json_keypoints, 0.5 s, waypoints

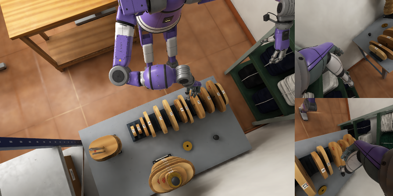R 459 14 197, 63 -9 -77, -38 83 -41, 25, tips 15 27 124, 24 67 125, 6 67 125, -10 40 67. L 366 428 323, 0 0 -100, -100 0 0, 96, tips 15 12 123, 21 -106 124, 4 -106 125, -13 -107 122. Base. Camera 630 -283 1187, -23 6 -97, 28 96 0
{"right": {"points": [384.2, 25.7, 289.6, 467.8, -4.4, 205.9, 450.9, 33.1, 187.6], "thumb": [15.0, 27.0, 124.4], "index": [23.6, 67.3, 125.5], "middle": [6.2, 66.8, 125.3], "ring": [-10.1, 40.1, 66.6]}, "left": {"points": [365.8, 427.9, 443.1, 307.8, 427.9, 323.1, 423.8, 427.9, 323.1], "thumb": [15.0, 12.0, 123.1], "index": [21.1, -105.7, 124.2], "middle": [4.0, -106.2, 125.3], "ring": [-12.5, -106.9, 121.5]}, "base": [0.0, 0.0, 0.000]}

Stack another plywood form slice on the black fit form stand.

{"right": {"points": [424.5, 210.3, 298.4, 464.3, 188.8, 185.0, 457.2, 233.5, 183.1], "thumb": [15.0, 26.5, 124.5], "index": [23.7, 67.3, 125.1], "middle": [6.2, 66.3, 124.9], "ring": [-10.1, 40.2, 66.6]}, "left": {"points": [365.5, 428.0, 442.8, 307.5, 427.9, 322.8, 423.5, 427.8, 322.8]}}
